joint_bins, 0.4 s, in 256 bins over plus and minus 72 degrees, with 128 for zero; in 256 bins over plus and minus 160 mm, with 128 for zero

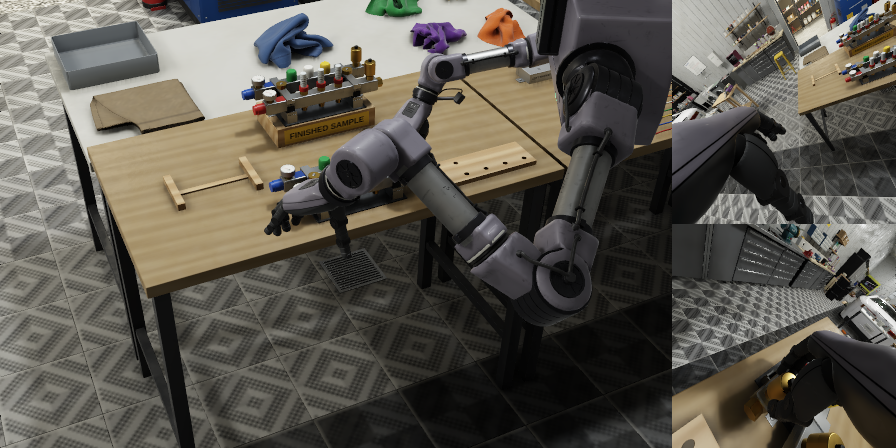R joints -22 47 110 70 -56 -49, 339 -386 109, -1 -2 -100, 60 80 -2, 36, tips 15 22 124, 23 72 126, 5 72 125, -11 40 66, -27 38 60. L joints 23 63 119 80 -86 -3, 480 400 458, 0 0 -100, -82 57 0, 96, tips 15 12 123, 26 -105 124, 5 -106 125, -16 -106 122, -40 -102 103. Torso joints 704. Base. Camera 334 1490 1335, 8 -79 -61, -99 -10 -1

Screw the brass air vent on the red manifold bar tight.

155 116 109 134 72 67 33 128 134 126 128 123 127 128 124 128 128 128 128 128 128 128 128 128 128 128 128 128 255 128 128 128 128 128 128 128 128 128 128 128 128 128 128 128 128 128 128 128
